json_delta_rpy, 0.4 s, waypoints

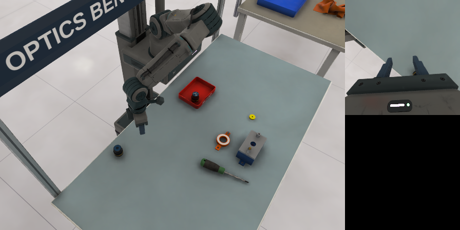R 274 -450 89, 0 1 -100, 79 -61 0, 54. Base. Camera 733 -903 1013, -33 50 -80, 81 58 2

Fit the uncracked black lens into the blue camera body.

{"arm": {"position": {"x": -29.1, "y": -121.9, "z": -2.7}, "rotation": {"roll": -0.2, "pitch": -0.2, "yaw": 14.8}}, "base": {"forward": -0.1, "left": 0.0, "turn_left": 0.0}}
